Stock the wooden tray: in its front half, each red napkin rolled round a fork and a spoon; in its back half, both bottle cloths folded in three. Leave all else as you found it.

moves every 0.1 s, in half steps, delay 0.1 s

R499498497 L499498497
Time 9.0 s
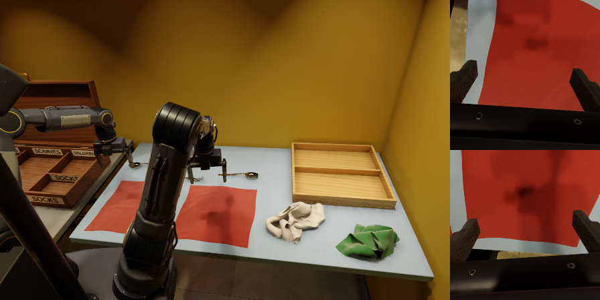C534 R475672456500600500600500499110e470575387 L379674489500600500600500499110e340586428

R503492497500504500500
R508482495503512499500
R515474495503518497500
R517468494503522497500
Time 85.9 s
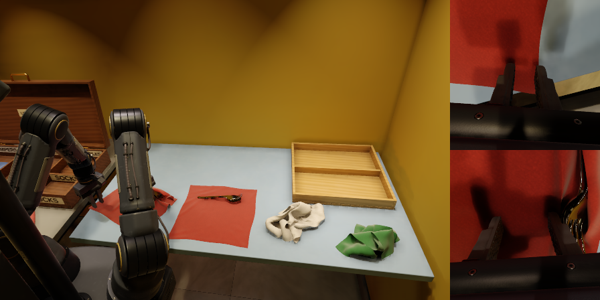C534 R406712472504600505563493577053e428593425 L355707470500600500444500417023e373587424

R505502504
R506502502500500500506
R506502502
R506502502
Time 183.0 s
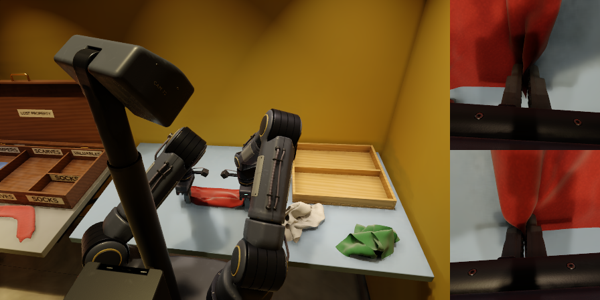C534 R510712461500600500518500598003e531595412 L449712473500600500482500402007e467606413

R500486496 L500486496
R498474493 L498476493
R496466492 L496468492
R496464492 L498464493
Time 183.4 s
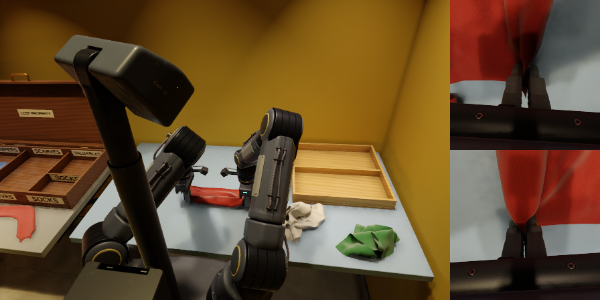C534 R510709460500600500518500598003e531594410 L449709472500600500482500402006e467604411

R498466493 L498464493
R498470493 L498472493
R498480495 L498482495
R499490497 L499488497
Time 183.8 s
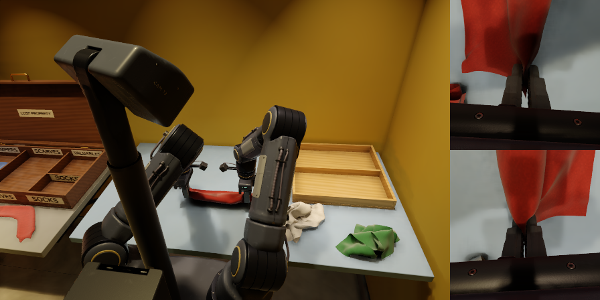C534 R510702459500600500518500598003e531590406 L449702471500600500482500402006e466600408

hold
hold
hold
hold
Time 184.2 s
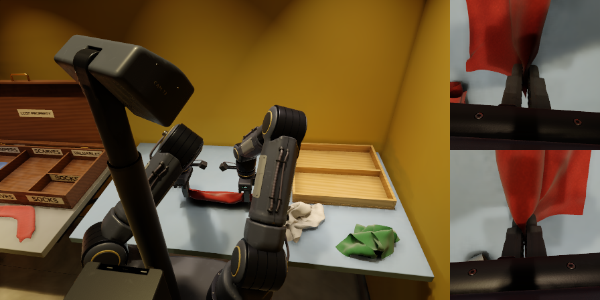C534 R510701459500600500518500598003e531589405 L449701471500600500482500402006e466600407

hold
hold
R498490493 L498492495
R498480489 L495482490
R496468483 L496470482
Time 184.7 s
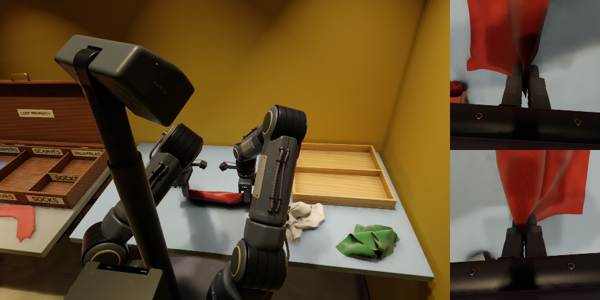C534 R510700458500600500518500598003e532589405 L449700470500600500482500402006e466599407

R496462477 L496464477
R495462473 L495462474
R493462472 L493462472
R494464470 L492464469
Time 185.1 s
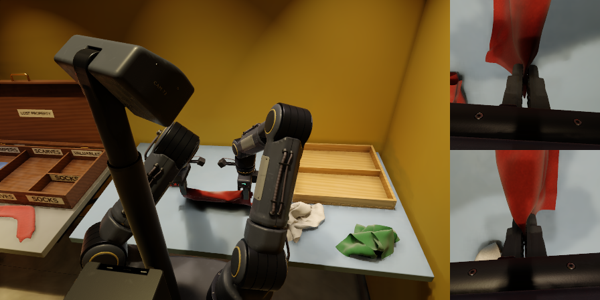C534 R509693453500600500518500598003e532585398 L448693465501600500482500402005e465595400

R495466468 L493466467
R494468464 L494468466
R493470463 L493470463
R493472463 L493472461
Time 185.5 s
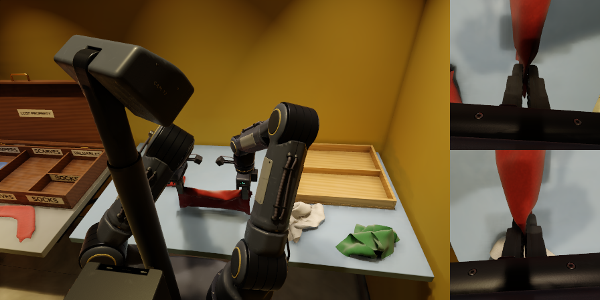C534 R508685445500600500518500598003e533579388 L447685457501600500482500402005e462589390

R493474463 L493476463
R495480468 L492482469
R496488477 L494488476
R496494488 L496494488
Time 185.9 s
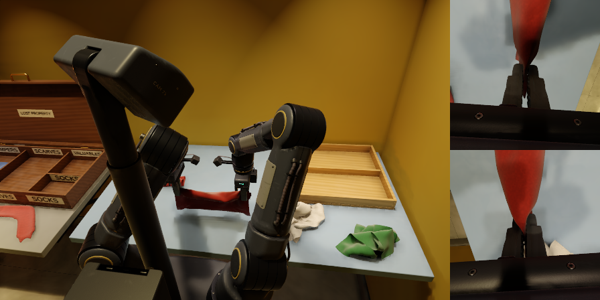C534 R507681439500600500518500598003e534577381 L445681451501600500482500402005e460586383

hold
hold
hold
hold
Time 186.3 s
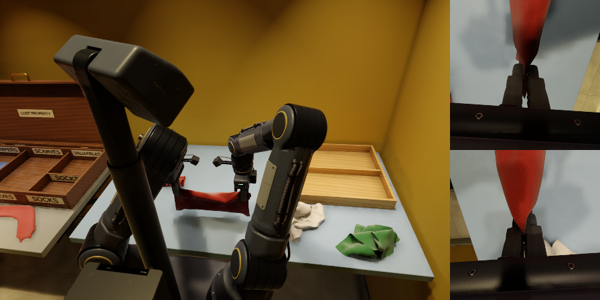C534 R506681439500600500518500598003e534577381 L445681450500600500482500402005e460586383

hold
hold
R502500507 L501500509
R502504518 L502504518
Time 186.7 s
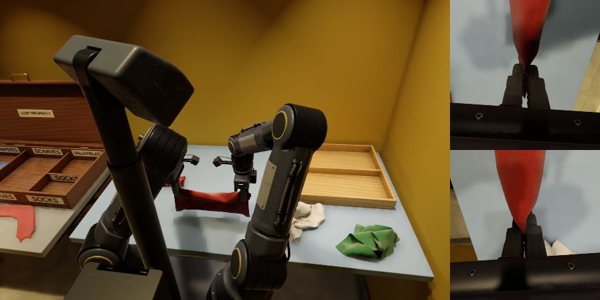C534 R506681439500600500518500598003e534577381 L445681451500600500482500402005e460586383

R505508532 L503508531
R507512539 L506512541
R506516541 L507516543
R505520543 L506520541
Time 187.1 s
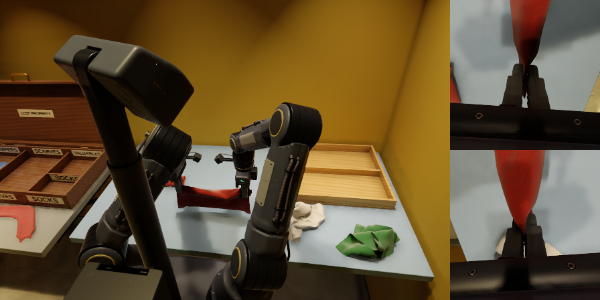C534 R508683446500600500518500598003e534579386 L447683458500600500482500402005e462588389

R506522541 L505522538
R506524536 L505524538
R506526536 L506526536
R506528536 L506528536
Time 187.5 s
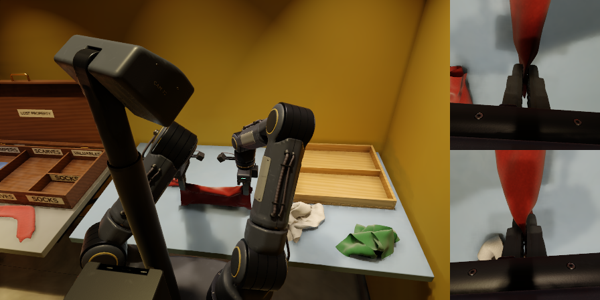C534 R510689456500600500518500598003e533584397 L449689468500600500482500402005e464594401

R506528534 L506528534
R506530534 L506530534
R504528534 L504530534
R504528536 L504528536
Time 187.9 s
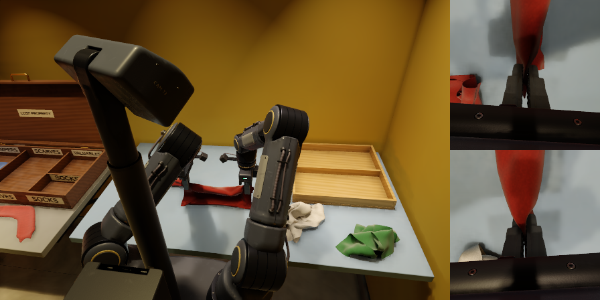C534 R511696464500600499518501598003e532590406 L450696476500600500482500402005e466600409

R506528536 L504528534
R506530534 L504530534
R506530534 L506532534
R506530534 L506530536
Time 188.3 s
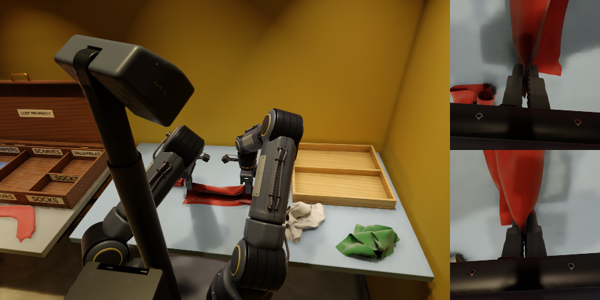C534 R512702471500600500518500598003e532595411 L451702483500600500482500402005e466605415

R504530534 L504528536
R504528534 L504528534
R505520527 L504522525
R502514518 L502514518
